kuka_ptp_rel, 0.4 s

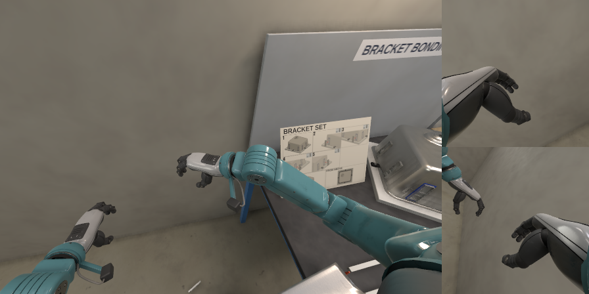R joints 31 32 -37 133 33 -62 17, 436 -42 1018, 30 33 -89, 64 63 45, 46, tips 15 17 124, 21 78 126, 4 77 125. L joints -8 19 -8 134 1 -57 18, 435 219 908, 39 -3 -92, -92 8 -39, 60, tips 15 -9 125, 21 -84 126, 4 -84 125. Torso joints 337. Base. Head -20 42. Camera 137 -30 1400, 70 -25 -67, -34 -94 0

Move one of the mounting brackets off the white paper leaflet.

R: PTP_REL {A1 -0.09, A2 0.26, A3 0.18, A4 -0.12, A5 0.33, A6 0.32, A7 -0.13}
R: GRIP(45.4)
L: PTP_REL {A1 0.22, A2 -0.19, A3 -0.23, A4 -0.07, A5 -0.25, A6 -0.22, A7 -0.04}
L: GRIP(60.5)
SET_base({forward 6.3, left -8.3, turn_left -2.22})
